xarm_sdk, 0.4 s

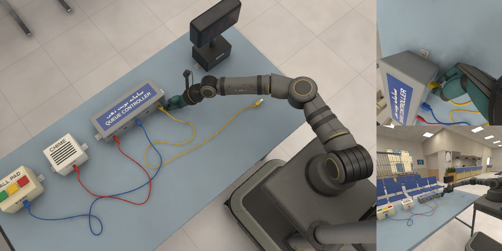R 643 264 39, 45 89 -8, 1 -10 -100, 0, tips 12 32 103, 13 50 105, 6 37 53. Base. Camera 189 505 1183, 27 -22 -94, -64 -77 0
arm.set_servo_cartesian([643.3, 263.8, 38.6, -94.9, -3.0, -26.6])
arm.set_gripper_position(0)
arm.move_thumb(12.2, 31.9, 103.2)
arm.move_index(13.0, 50.4, 105.4)
arm.move_middle(5.9, 37.5, 52.6)
base.move(0.0, 0.0, 0.0)

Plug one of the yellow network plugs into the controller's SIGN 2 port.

arm.set_servo_cartesian([641.4, 263.4, 39.0, -94.4, -3.3, -27.0])
arm.set_gripper_position(5)
arm.move_thumb(18.8, 62.5, 86.3)
arm.move_index(20.5, 16.3, 84.4)
arm.move_middle(5.8, 37.4, 53.3)
base.move(0.1, -0.1, 0.0)
